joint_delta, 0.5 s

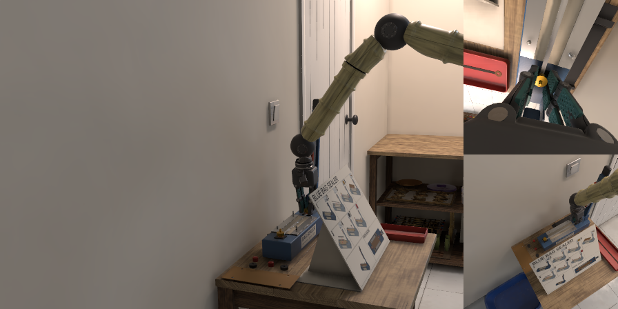R joints 121 42 -16 79 -23 -37 109, 627 -779 98, -10 -8 -99, 71 -70 -2, 20. Torso joints 757. Base. Camera 1432 1054 691, -27 -94 -19, -96 28 -3

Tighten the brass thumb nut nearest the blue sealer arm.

R455459445447721428892511 B500500500
